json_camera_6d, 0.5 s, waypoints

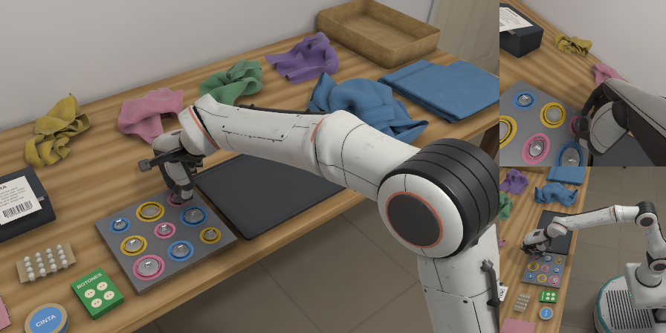R -159 55 1042, -2 76 65, -50 -58 65, 0, tips 23 53 149, 26 84 157, 9 62 105, -14 57 93, -31 56 85. Camera 1529, 2 -76 -65
{"arm": {"position": [-0.159, 0.055, 1.042], "rotation": [-0.867, 0.312, -0.389, -0.498, -0.575, 0.649], "gripper": 0.000, "thumb": [0.023, 0.053, 0.149], "index": [0.026, 0.084, 0.157], "middle": [0.009, 0.062, 0.105], "ring": [-0.014, 0.057, 0.093], "little": [-0.031, 0.056, 0.085]}}

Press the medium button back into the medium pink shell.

{"arm": {"position": [-0.159, 0.028, 1.027], "rotation": [-0.873, 0.310, -0.377, -0.488, -0.571, 0.660], "gripper": 0.010, "thumb": [0.027, 0.042, 0.164], "index": [0.026, 0.084, 0.157], "middle": [0.009, 0.062, 0.106], "ring": [-0.014, 0.058, 0.093], "little": [-0.030, 0.056, 0.085]}}
